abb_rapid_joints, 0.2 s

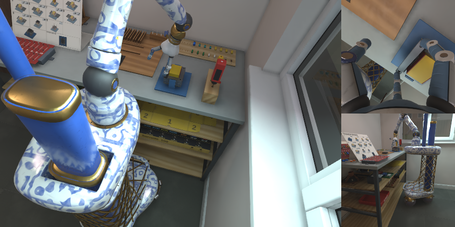R joints 6 30 -26 111 34 56 36, 440 -126 965, 1 30 -96, 1 -96 -30, 115, tips 0 -71 146, 56 28 148, -56 28 148. Torso joints 584. Base. Camera -395 -291 1628, 62 6 -78, 22 -97 10
MoveAbsJ [6.4,30.0,-26.5,111.4,34.4,55.7,35.6], vmax, fine, tool0;
g_MoveTo 115.2;
Set_thumb [0.0,-71.2,146.4];
Set_index [56.2,28.2,148.1];
Set_middle [-56.1,28.1,148.1];
Set_torso [584.0];
Set_base [0.0,0.0,0.0];

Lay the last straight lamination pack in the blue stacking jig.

MoveAbsJ [6.8,30.7,-26.3,111.3,34.7,55.4,35.1], vmax, fine, tool0;
g_MoveTo 100.7;
Set_thumb [0.0,-71.3,146.4];
Set_index [41.3,25.9,148.9];
Set_middle [-40.7,25.7,148.9];
Set_base [-0.1,0.0,0.0];
